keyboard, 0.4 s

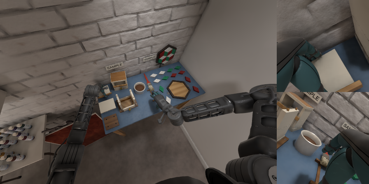R 120 640 269, -14 93 35, -36 -38 85, 92, tips 15 -7 124, 20 97 127, 4 101 126, -13 101 122. L -305 716 398, 12 99 2, 44 -3 -90, 95, tips 15 7 124, 21 -104 125, 4 -102 126, -13 -102 121. Camera 737, 0 88 48, 100 0 0

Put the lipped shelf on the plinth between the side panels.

L> d3 r16 s9 x16
